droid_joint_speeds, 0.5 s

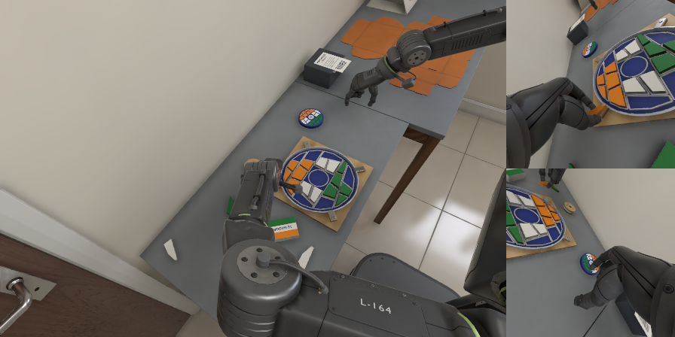R joints 106 83 -123 116 80 -37 7, 464 -329 115, 0 0 -100, 88 48 0, 37, tips 12 5 105, 13 73 105, 5 37 62, -8 34 55, -18 33 50. L joints 98 25 -125 90 104 -23 -9, 538 21 69, -1 2 -100, -43 90 2, 4, tips 13 -27 105, 13 -51 106, 5 -37 61, -8 -34 54, -18 -33 49. Torso joints 675. Base. Camera 301 350 757, 39 -40 -83, -81 -58 -9

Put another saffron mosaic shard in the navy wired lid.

[0.02, 0.01, 0.00, 0.00, 0.02, -0.02, -0.01, 0.54, 0.000, 0.000, 0.000, 0.000, 0.000, 0.000, 0.000, 0.000, 0.000, 0.000, 0.000, 0.000, 0.000, 0.000, 0.000, -0.28, -0.47, 0.43, -0.12, -1.53, -1.03, 2.48, 1.00, 0.000, 0.000, 0.000, 0.000, 0.000, 0.000, 0.000, 0.000, 0.000, 0.000, 0.000, 0.000, 0.000, 0.000, 0.000, -0.007, 0.000, 0.000, 0.000]
